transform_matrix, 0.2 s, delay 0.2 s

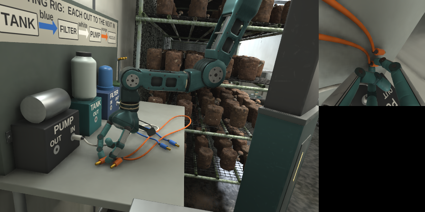R 213 413 14, -19 61 -77, -24 74 63, 21, tips 0 30 106, 12 7 154, -11 7 154. Base. Camera -246 669 333, 68 -67 -28, -68 -73 9
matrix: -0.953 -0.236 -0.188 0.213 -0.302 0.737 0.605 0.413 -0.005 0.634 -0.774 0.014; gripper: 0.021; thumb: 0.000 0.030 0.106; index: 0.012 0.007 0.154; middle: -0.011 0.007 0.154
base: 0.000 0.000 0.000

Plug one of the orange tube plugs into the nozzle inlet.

matrix: -0.974 -0.176 -0.139 0.213 -0.225 0.756 0.614 0.412 -0.003 0.630 -0.777 0.039; gripper: 0.016; thumb: 0.000 0.029 0.106; index: -0.008 -0.005 0.142; middle: 0.008 -0.005 0.143
